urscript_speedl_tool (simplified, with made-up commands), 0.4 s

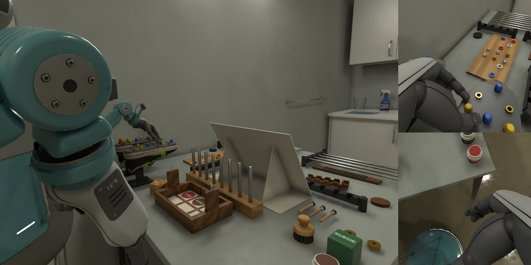R -143 181 270, -58 65 48, 71 70 -8, 96, tips 15 -12 123, 21 106 124, 4 106 125. L -216 233 1095, 57 79 -22, -14 -17 -98, 13, tips 16 -28 124, 16 -69 125, 6 -44 72. Base. Camera 416, -1 18 98, 100 4 0

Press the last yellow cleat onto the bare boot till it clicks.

right: speedl(in_tool([0.000, 0.000, 0.000, 0.00, 0.00, 0.00]), a=5)
right: rq_move(0)
right: set_thumb([0.000, 0.000, 0.000])
right: set_index([0.000, 0.000, 0.000])
right: set_middle([0.000, 0.000, 0.000])
left: speedl(in_tool([0.020, -0.001, -0.027, 0.15, -0.52, 0.05]), a=5)
left: rq_move(222)
left: set_thumb([0.000, 0.000, 0.000])
left: set_index([0.000, 0.011, 0.001])
left: set_middle([0.001, 0.001, 0.004])
set_base([0.000, 0.000, 0.000])
